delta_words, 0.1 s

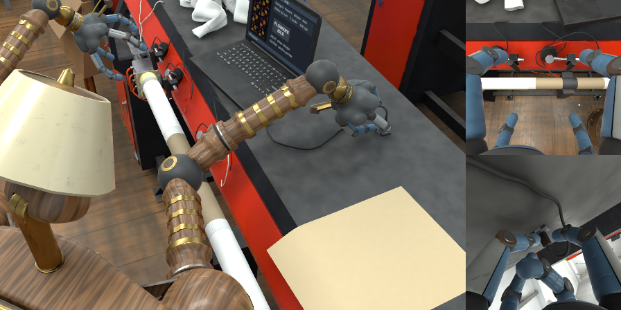R 402 881 1047, 65 70 28, 59 -70 41, 0, tips 0 -21 179, 33 1 179, 0 -26 113, -32 2 180. L -346 885 1393, 66 71 26, 72 -50 -47, 160, tips 0 90 179, 89 0 179, 0 -90 179, -89 0 179. Camera 2295, 0 70 72, 100 -1 0

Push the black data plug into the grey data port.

R left 30 up 23 away 2 tipnear 1 ccw 2 tipleft 1t500497500i501499500m500500500r499499500 L left 1 open 1t500500500i500500500m500499500r500500500
